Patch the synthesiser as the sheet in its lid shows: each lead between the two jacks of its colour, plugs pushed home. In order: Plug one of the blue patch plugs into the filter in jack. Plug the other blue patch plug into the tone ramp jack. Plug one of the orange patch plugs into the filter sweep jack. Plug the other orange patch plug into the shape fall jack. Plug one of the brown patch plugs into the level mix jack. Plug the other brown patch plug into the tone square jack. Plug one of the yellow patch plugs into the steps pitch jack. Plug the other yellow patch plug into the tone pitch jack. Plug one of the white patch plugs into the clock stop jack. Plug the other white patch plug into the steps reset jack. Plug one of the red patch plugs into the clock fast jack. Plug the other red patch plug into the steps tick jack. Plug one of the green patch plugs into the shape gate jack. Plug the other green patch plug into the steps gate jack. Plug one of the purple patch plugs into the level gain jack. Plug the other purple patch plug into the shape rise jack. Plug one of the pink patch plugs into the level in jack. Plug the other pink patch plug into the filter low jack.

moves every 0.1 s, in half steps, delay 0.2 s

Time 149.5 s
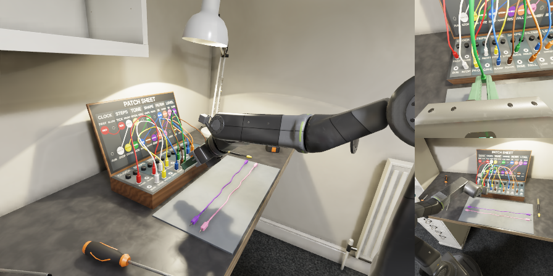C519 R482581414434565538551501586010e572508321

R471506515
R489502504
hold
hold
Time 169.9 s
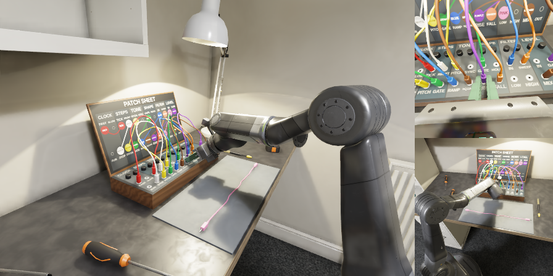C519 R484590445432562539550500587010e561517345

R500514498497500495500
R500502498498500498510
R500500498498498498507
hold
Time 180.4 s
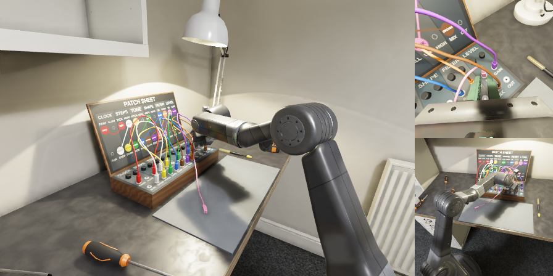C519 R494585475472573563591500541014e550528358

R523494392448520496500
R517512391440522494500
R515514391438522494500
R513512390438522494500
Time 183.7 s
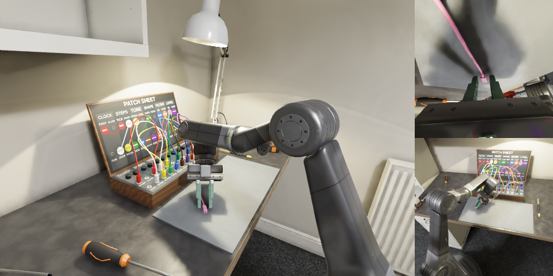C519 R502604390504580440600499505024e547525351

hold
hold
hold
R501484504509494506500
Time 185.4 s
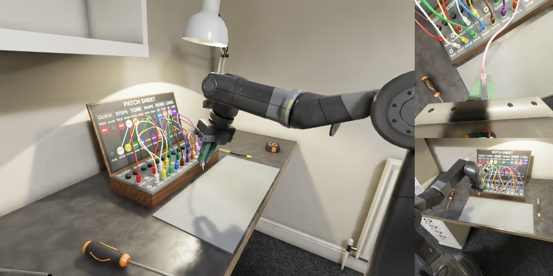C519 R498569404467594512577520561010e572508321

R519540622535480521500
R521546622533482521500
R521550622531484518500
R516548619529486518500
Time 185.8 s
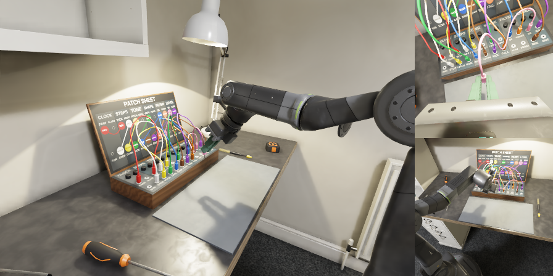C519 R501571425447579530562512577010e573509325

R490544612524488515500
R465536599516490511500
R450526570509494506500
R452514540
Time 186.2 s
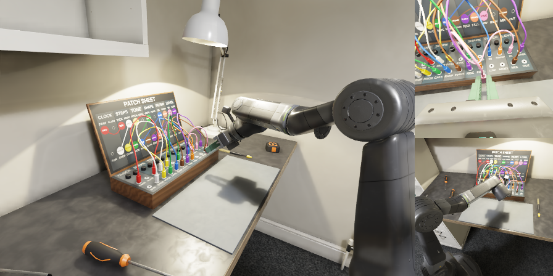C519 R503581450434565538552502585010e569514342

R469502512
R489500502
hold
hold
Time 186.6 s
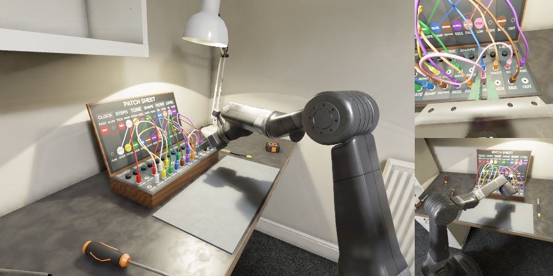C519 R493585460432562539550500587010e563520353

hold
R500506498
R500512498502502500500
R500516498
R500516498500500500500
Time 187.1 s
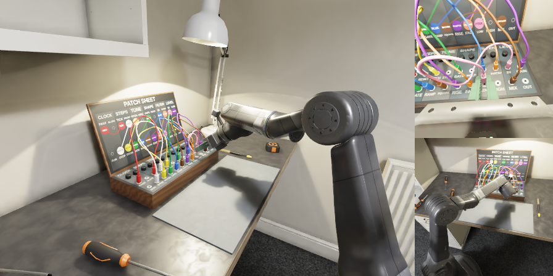C519 R493585461432561539550500587010e563520353

R500510498
hold
hold
hold
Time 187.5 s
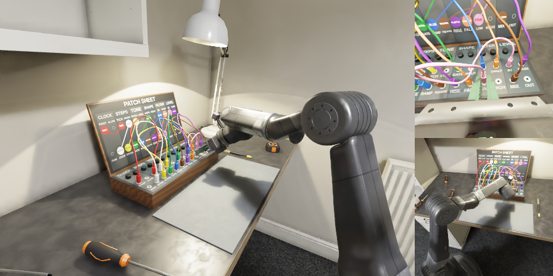C519 R493588460431561540550500586010e563520353

hold
R498514500498500498500
R498526500497500495500
R498530500497500495500
R498534500495500495500
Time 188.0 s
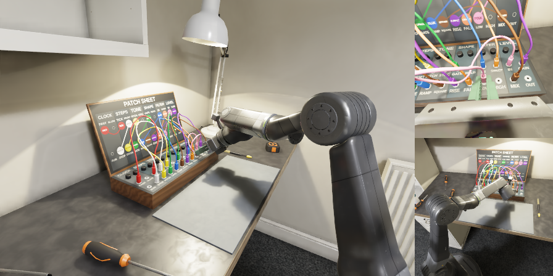C519 R493589460432561540550500586010e563521354

R498528500
hold
R498528500495500493500
hold
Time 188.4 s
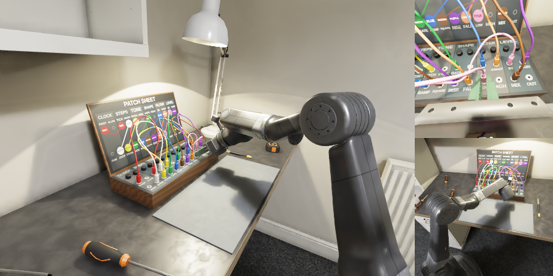C519 R493590460432561540550500586010e562521354

hold
R500516500497500495500
R500504498498500498510
R500502498498500498507
hold
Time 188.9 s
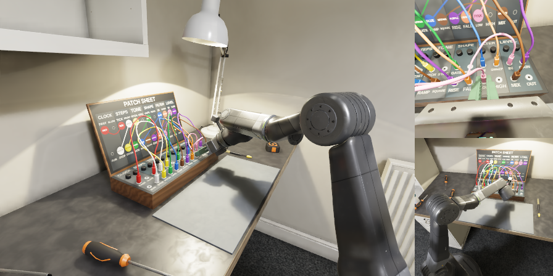C519 R493590460432561540551499586010e562521354

hold
R505494497
R519480487
R538464473
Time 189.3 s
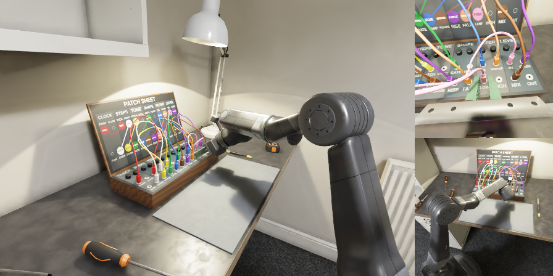C519 R493591460433562540551500586017e562521354

R562456451
R578458434499500496540
R584472414495500493540
R584488404492500490540
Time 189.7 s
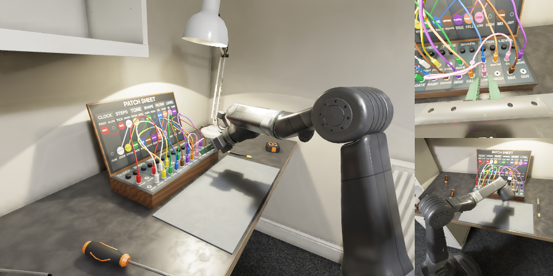C519 R501585455433562540551499586017e568516347

R582498402492500488540
R577500409494500489540
R561498426494498491540
R543500447495498493527
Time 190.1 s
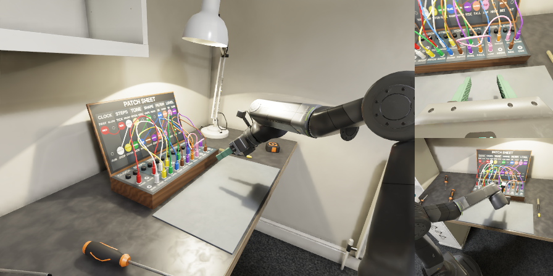C519 R519581436437568538551500586063e578509329

R522500472
R508500489
hold
hold
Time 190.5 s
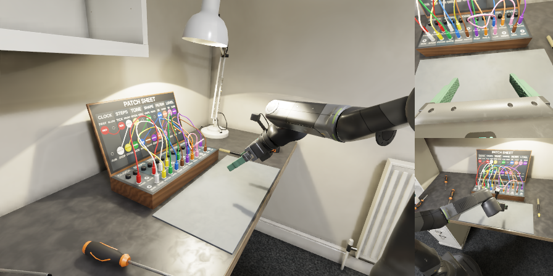C519 R528581425440572535550500586110e583507318

hold
hold
hold
hold
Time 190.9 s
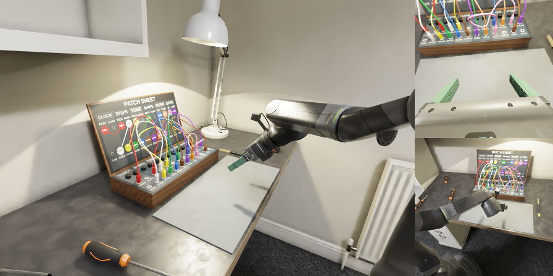C519 R528581425440572535550500586110e583507318

hold
hold
hold
hold
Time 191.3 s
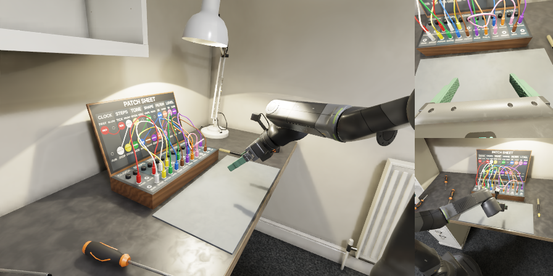C519 R528581425440572535550500586110e583507318

done
